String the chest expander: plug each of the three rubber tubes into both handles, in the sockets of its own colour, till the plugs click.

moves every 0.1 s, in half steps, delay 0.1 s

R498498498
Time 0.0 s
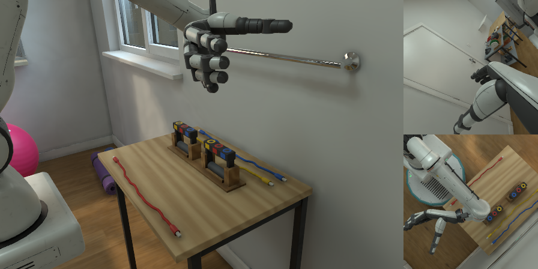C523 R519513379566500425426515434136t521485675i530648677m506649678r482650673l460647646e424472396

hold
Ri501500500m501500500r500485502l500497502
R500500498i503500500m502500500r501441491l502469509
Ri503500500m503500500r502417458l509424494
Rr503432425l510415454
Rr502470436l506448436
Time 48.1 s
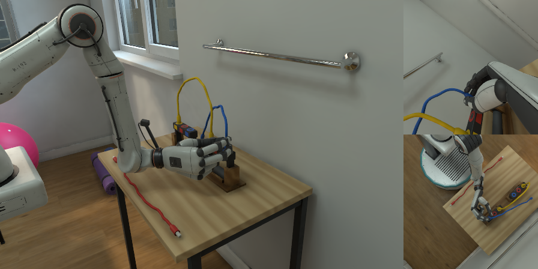C523 R512599467586495551551496414008t521552676i534581678m508583678r486561579l469559572e421508453

R498504498t505539483i496481493m499481491
R498510498t505540482i496480492m499480490
R498514498500500500500
R496516499498500498500t505541482
R496516499497500496500
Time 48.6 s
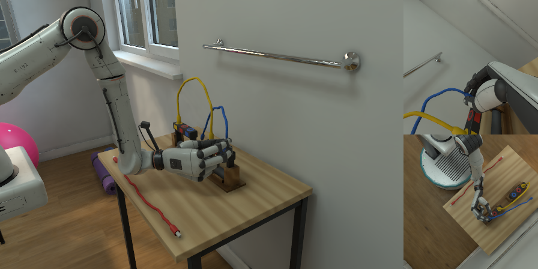C523 R512601467586494551551495414008t522553676i534581678m508583678r486561579l469559572e422510454

R496520499497500496500
R496522499498500498500
R498518498497500505500
R498516498500500510500
R497518496504500509500
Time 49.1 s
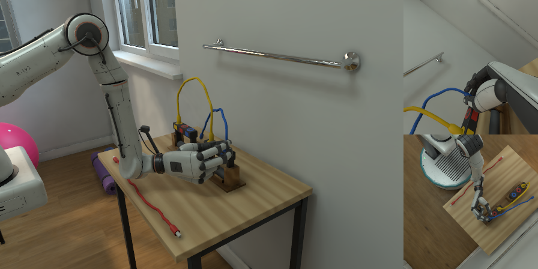C523 R512602468586494551551492414008t523554676i534582678m509583678r486561579l469559572e424513455

R497520495507500505500
R497520495507500503500
hold
hold
R497506496499502506500m499479490
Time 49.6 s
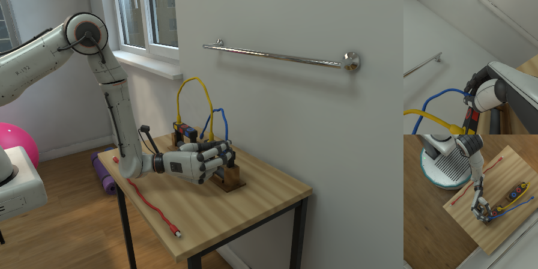C523 R512602468585492551551496414008t523554676i534582678m509583678r486561579l469559572e424513455

R497496496t502528488i497486494m499486493r500499502l501499502
R498494498499500504500t500504497i499501498m499500498r500498505l501499503
R495494497t499488500i500511500m499510500r500495510l501497510
R479490486t500485500i500512500m500511500r500497511
R461486477500500500500t500484501i500511501m500510501
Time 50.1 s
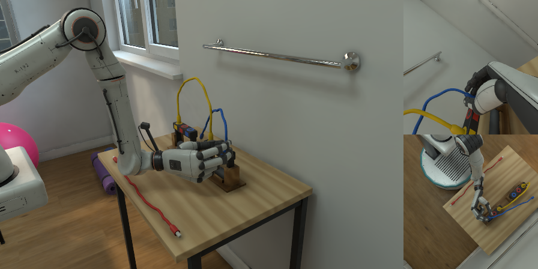C523 R511602467586496551551496414020t521548676i534588678m509589678r486557588l469557580e422510454

R450484477490500502500t500494501i500504500m500503500r500500503l500500503
R447486490477498507500r500500502
R444488528463496510500t500502500i500499500l501499501
R442486565453494512500m500499500
R439486590447492513500
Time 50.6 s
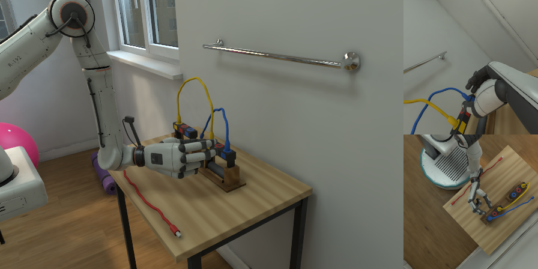C523 R497599468585512551553481417035t521538677i534595678m509595678r486557594l470556584e417502454

R433486600446492513500
R429488604447490513500
R428488609447490513500
R429490611447490513500
R428490615447488513500
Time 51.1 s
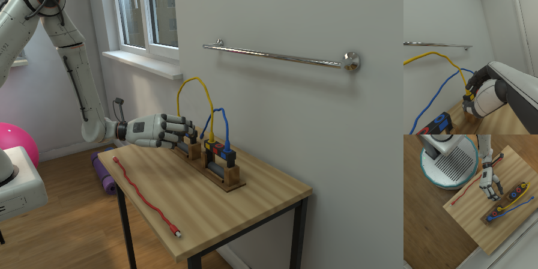C523 R479598494578546542562452438034t521539677i534594678m509594678r486557594l470555584e395489465

R428490615447486513500
R431490614448488515500
R436494617446488515500
R444496618446486517500
R463500610448486517500
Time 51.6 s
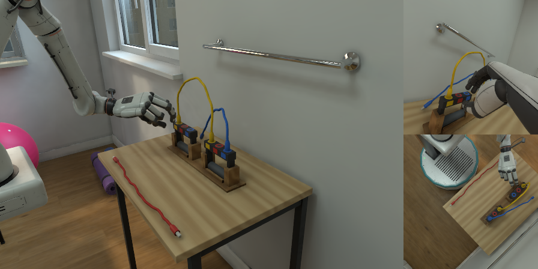C523 R461598524568571517573437472034t521539677i534594678m509594678r486557594l470555584e375484471

R482502604450488516500
R506510599448488517500
R527518594448486517500
R552524583451488518500
R570530571453488518500
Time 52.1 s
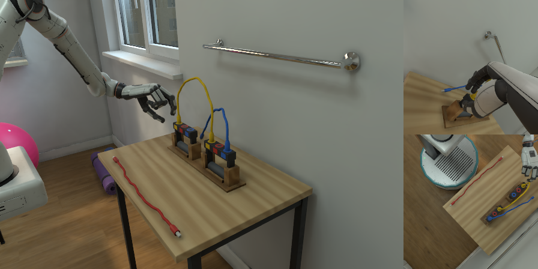C523 R461602549556582484583445509034t521539677i534594678m509594678r486557594l470555584e373492481

R582536561454486516500
R588542549456486515500
R582546532460486514500
R575548517464488513500
R555544499475492507500
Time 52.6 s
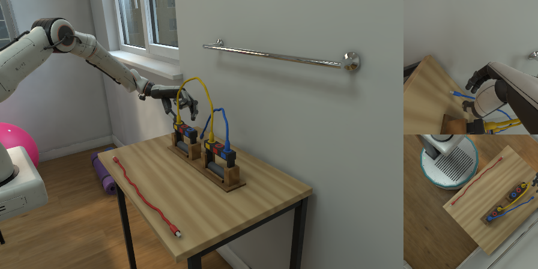C523 R481613560545576453588470536034t521539677i534594678m509594678r486557594l470555584e386516493

R538538486488494502500
R520522486
R507506493
hold
R502498498
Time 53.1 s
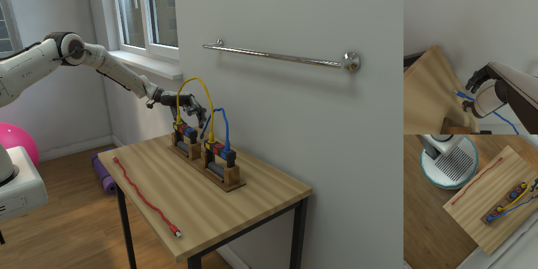C523 R488620559544572447588476541034t521539677i534594678m509594678r486557594l470555584e391526495

hold
hold
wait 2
R501498496
hold
hold
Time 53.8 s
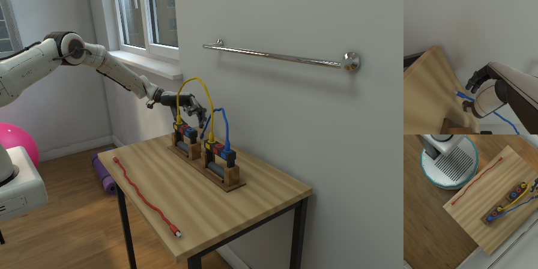C523 R488620558545572447588476541034t521539677i534594678m509594678r486557594l470555584e391526495

R500498498
R504502499496500501500t500504500i500496500m500496500
R514514499489498498500i500495500m500495500
R524526495485496497500t500504500i500495500m500495500
R528534486485496497500t500504500i500495500m500495500
R525528483489498496500t500504500i500495500m500495500
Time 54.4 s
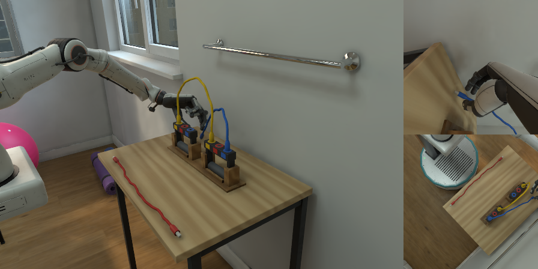C523 R491623558546568443587479544026t522543677i534590678m509589678r486557594l470555584e392532496

R515518485t500504500i500495500m500495500
R506508491500498498500t500504500i500495500m500495500
Rt500504500i500495500m500495500
Rt500501500i500499500m500495500
Rt500499500m500495500
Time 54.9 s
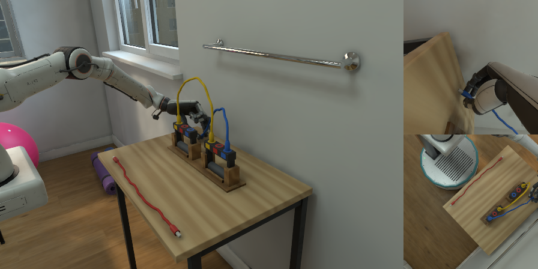C523 R495627555547564440586479546014t522548677i534583678m509582678r486557594l470555584e394537496

Rt500504499i499496499m500498499
Rt501517495i498490497m500494496r500501497l500501498
Rt503529490i497485495m499489494r500500496l501500496
Rt504534486i497482493m499485492r500500496l501501496
Rt504533487r500500496l501501496
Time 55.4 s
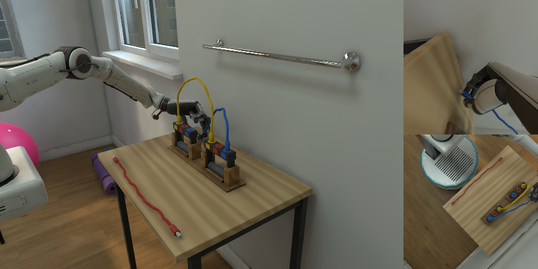C523 R495627555548564440586479546010t521549676i534581678m509579678r486557591l470556582e394537496

Rr500500496l501501496
Rr500501496l500501497
Rt504533487r500501496l500501497
Rr500501496l500501497
hold
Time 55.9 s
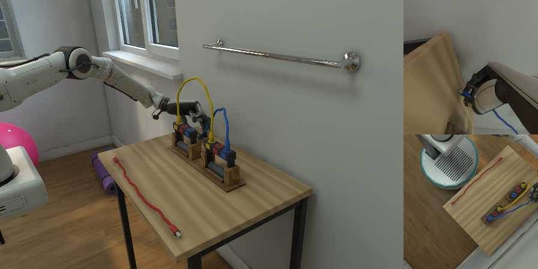C523 R495627555548564440586479546009t521550676i535581678m509579678r486557585l470557577e394537496

Rr499501497l500501497
R500490498
R496468501
R491440504501496496500r500502499l500501499
R485414505502492489500
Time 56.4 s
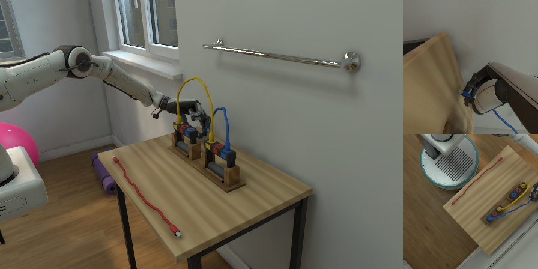C523 R495625555548564440586479546009t521550676i535581678m509579678r486558581l469559573e394535496

R480394500503486483500
R478382492502480479500r499502499
R478378482501476477500
R479378476501474475500
R479378469501472475500
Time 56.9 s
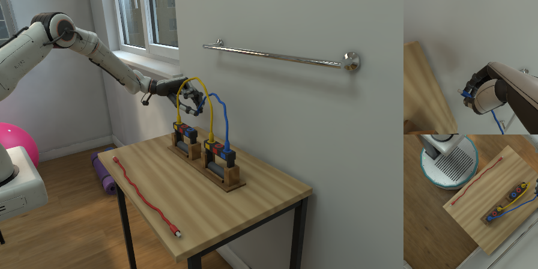C523 R490597556567556451573465559009t521550676i535581678m509579678r485561579l469560572e387509488

R483380465501470475500
R487380458501466475500
R490384449501464473500
R493392438499462474500
R495410427497460476500
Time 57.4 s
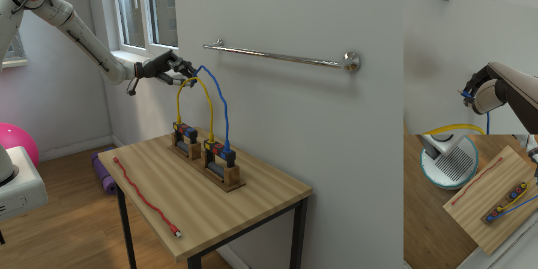C523 R487566549588540474544451575009t521550676i535581678m509579678r485561579l469560572e379482467

R494426420498460478500
R487448417496460480500
R479468419494460481500
R467492427490458480500
R461516441486458480500
